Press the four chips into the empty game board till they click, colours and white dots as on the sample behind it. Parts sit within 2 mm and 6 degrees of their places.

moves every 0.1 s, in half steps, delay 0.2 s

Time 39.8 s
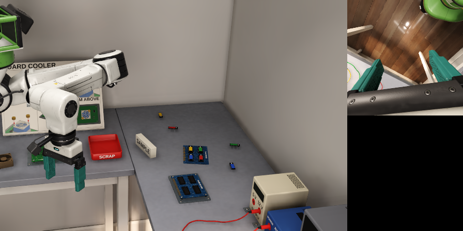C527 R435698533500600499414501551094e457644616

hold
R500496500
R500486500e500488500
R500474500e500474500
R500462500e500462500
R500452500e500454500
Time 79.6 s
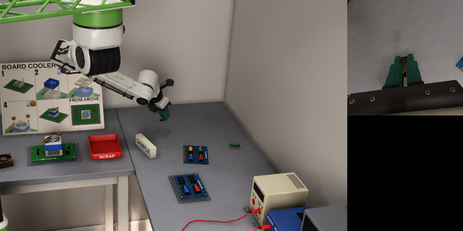C527 R504742723537585538570501429012e410658671

R511500435498538500500e477508483
R511500435500538500500e482500488
R511500435500538500500e483498491
R513498435500540500500e490486500
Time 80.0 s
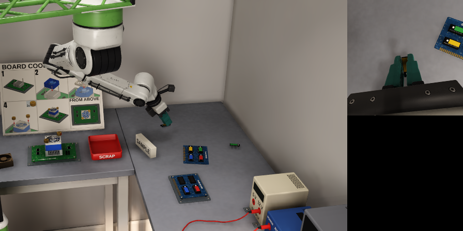C527 R506742711545585527551500414012e406660668

R511500435498540500500e495482505
R509500434498538500500e497482506
R511500435500538500500
R511500435500538500500
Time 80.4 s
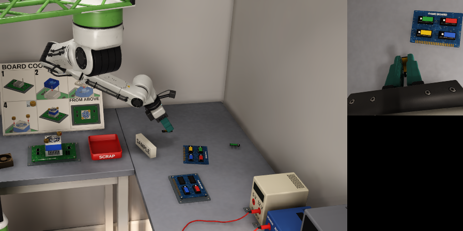C527 R508742695552585511521500402012e403657667

R511500435500540500500
R511498435500540500500
R511498435498538500500e522474521
R511500435498538500500e525480519
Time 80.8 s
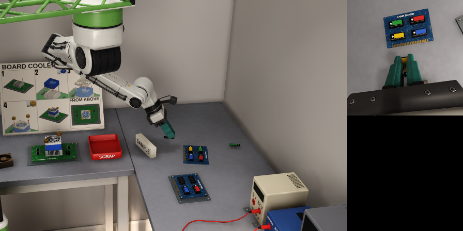C527 R511742681553585497493501400012e406650672

R511500435500538500500e527480519
R511498435500538502500e529486518
R511498433500540502500e530498514
R511500435500540500500e530498514
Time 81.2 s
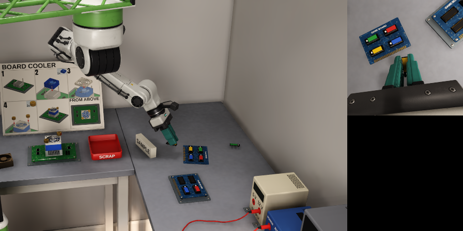C527 R513742668550585482466500406012e411646675

R511500435500538500500e539488520
R511500435500538500500e543488521
R511500435500538500500e538502514
R511498435498538500500e540506512
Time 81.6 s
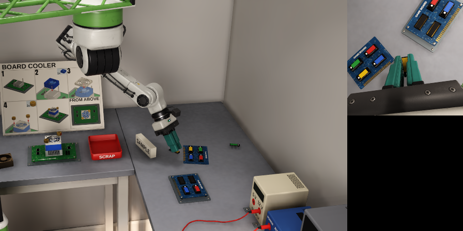C527 R515742654543585469440501420012e419645679

R511498435500540500500
R511500435500540500500
R511502435500538502500
R510508437500538502500
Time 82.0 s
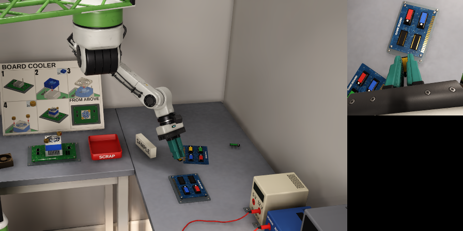C527 R517742642534585459422501437012e426646681

R509518441500538500500
R507528454500538500500
R506534471500534500500
R503530486500524500500
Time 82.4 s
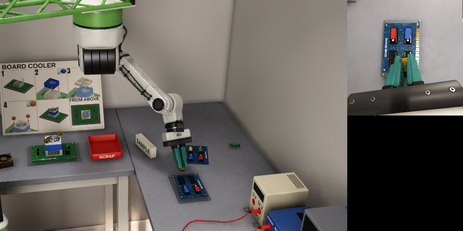C527 R519745629520585451408500461012e440645684

R501522494500512500500
R498512498500504500500
R500504500
hold
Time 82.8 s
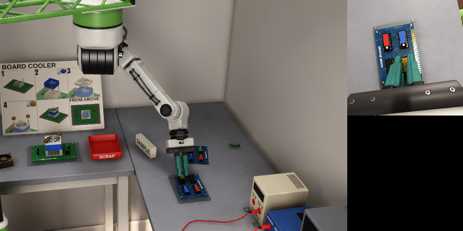C527 R520751626513585449403500476012e451648684

hold
R500504500
R500510500
R500512498
R500508500
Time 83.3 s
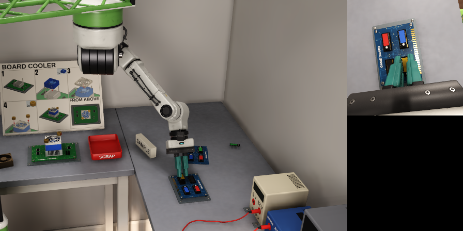C527 R520752626513585449403500476012e451648684

R502504500
R502502500
R500502500
R496502499
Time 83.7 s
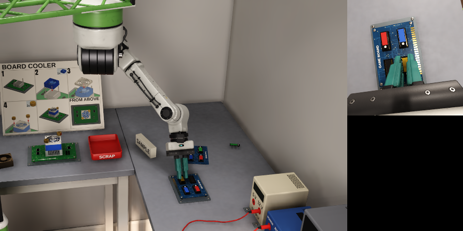C527 R520754626513585449403500476012e451650684

R498504500
R500504500
R502502500
hold
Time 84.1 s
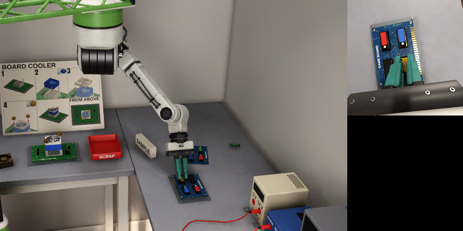C527 R520754626513585449403500476012e451650684

R500502500
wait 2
R500508500
R500514500
R500520500
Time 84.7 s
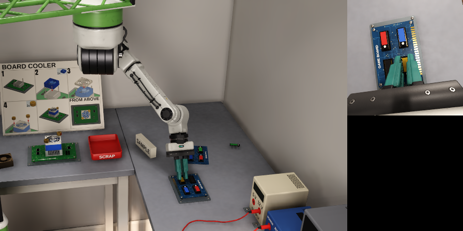C527 R520754626513585449403500476012e452650683

R500524500
R500526500
hold
hold
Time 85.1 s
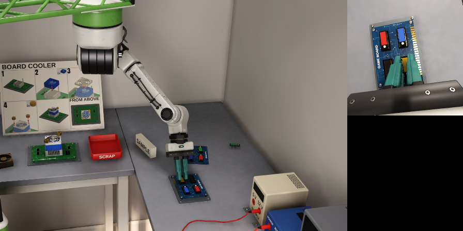C527 R520755626513584448403500476012e452650683

R500516500
R500508500
R500500500
R500496500
R502494500
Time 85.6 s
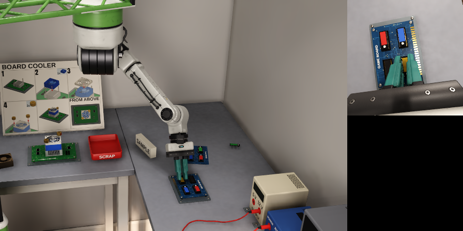C527 R520755626513585448403500476012e452650683

hold
hold
R500494500500500500519
hold
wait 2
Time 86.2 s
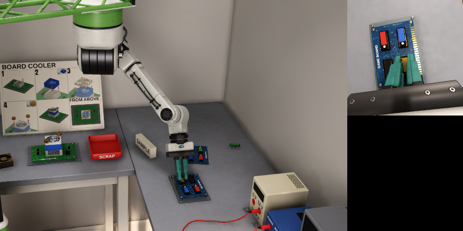C527 R520755626513585449403500476012e452650683

hold
hold
hold
hold
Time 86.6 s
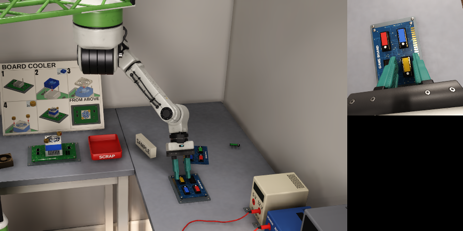C527 R520754626513585449403500476031e452650684

hold
R500500500
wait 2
R500488500
R502474500
R505460507500492500500
R513452517500484500500
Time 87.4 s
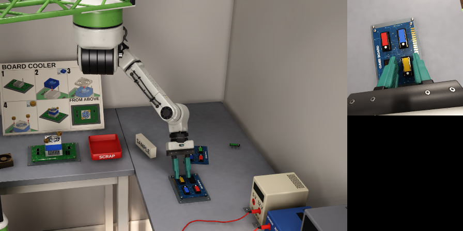C527 R520752626513585449403500476031e452649684

R529458538500474500500
R546470558500468500500
R559484575500466500500
R566494580500466500500
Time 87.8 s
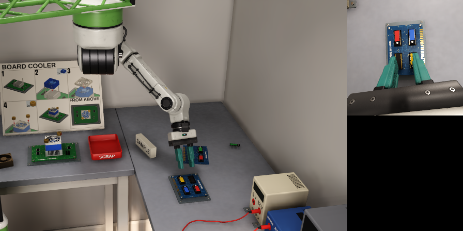C527 R526743634521585452409500459031e447643685

R569500585500466500500
R567500584500466500500
R567500584502466500500
R567500584502466500500
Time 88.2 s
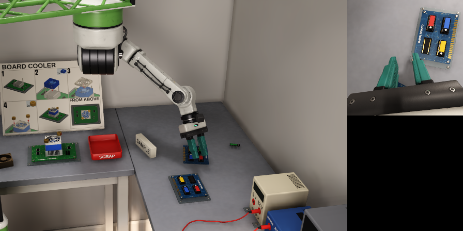C527 R540742651532585458421499438031e451644685

R569500585502466498500
R567498586502466498500
R567498584500466500500
R567500584500466500500
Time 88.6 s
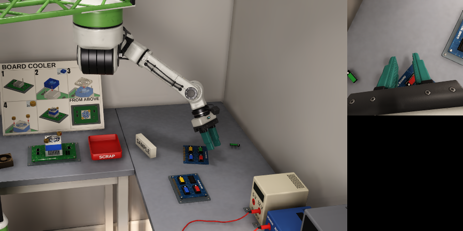C527 R553742667540585467437500423031e456645684

R567502586502466500500
R567506586502464500500
R566518582502464500500
R561532575502466500500
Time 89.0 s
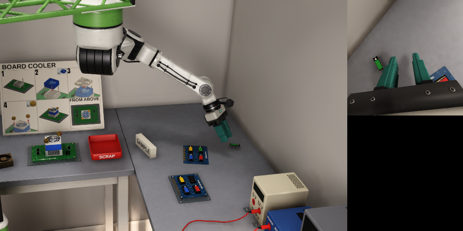C527 R567743685547585478458500409031e465648683

R548542558502468500500
R531546541502470498500
R516538521502478498500
R505526507500488500500
